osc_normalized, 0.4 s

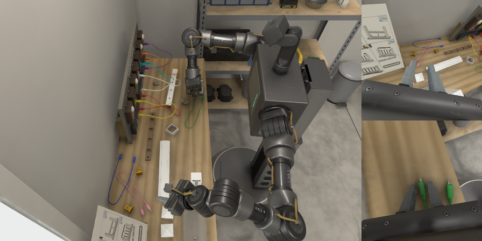R 412 -279 799, -1 -47 -88, -100 2 0, 26. L 491 545 1176, 64 -30 -71, -42 -91 0, 26. Base. Camera 399 878 2101, 5 -58 -81, -100 -9 0

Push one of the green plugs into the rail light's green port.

[0.000, -0.002, -0.007, 0.000, 0.000, 0.000, 0.53, 0.000, 0.000, 0.000, 0.000, 0.000, 0.000, 0.52, 0.000, 0.000, 0.000]
